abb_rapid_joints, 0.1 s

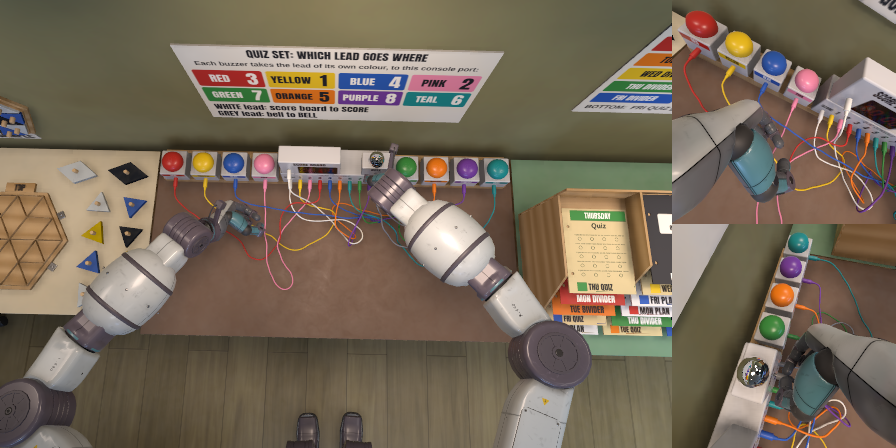R joints 105 28 -97 71 73 -70 154, 930 -109 129, 39 53 -75, -3 -81 -59, 0, tips 25 46 133, 27 71 136, 9 56 79. L joints 93 52 -86 88 85 -50 88, 803 208 107, -9 -76 -64, -68 -42 60, 10, tips 24 -36 133, 26 -80 135, 9 -55 93. Torso joints 491. Base. Camera 558 -4 1236, 22 0 -98, 2 -100 1
T_ROB_R: MoveAbsJ [105.5,27.6,-97.4,71.2,73.0,-69.5,153.5], vmax, fine, tool0;
T_ROB_R: g_MoveTo 0.0;
T_ROB_R: Set_thumb [25.3,46.2,132.8];
T_ROB_R: Set_index [27.5,71.1,135.6];
T_ROB_R: Set_middle [8.8,55.6,79.1];
T_ROB_L: MoveAbsJ [92.9,52.3,-85.7,88.2,85.3,-50.3,88.1], vmax, fine, tool0;
T_ROB_L: g_MoveTo 10.4;
T_ROB_L: Set_thumb [24.3,-36.4,133.0];
T_ROB_L: Set_index [26.0,-79.8,135.2];
T_ROB_L: Set_middle [8.8,-54.6,92.6];
Set_torso [491.0];
Set_base [0.0,0.0,0.0];

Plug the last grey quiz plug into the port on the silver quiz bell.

T_ROB_R: MoveAbsJ [105.5,27.2,-97.3,70.4,73.1,-69.5,153.0], vmax, fine, tool0;
T_ROB_R: Set_thumb [28.6,66.2,121.8];
T_ROB_R: Set_index [30.9,51.0,122.6];
T_ROB_R: Set_middle [8.9,55.6,79.3];
T_ROB_L: MoveAbsJ [92.8,52.2,-85.7,88.0,85.5,-50.3,88.0], vmax, fine, tool0;
T_ROB_L: g_MoveTo 10.9;
T_ROB_L: Set_thumb [24.0,-35.6,133.0];
T_ROB_L: Set_index [25.5,-80.0,135.7];
T_ROB_L: Set_middle [8.8,-54.6,92.7];
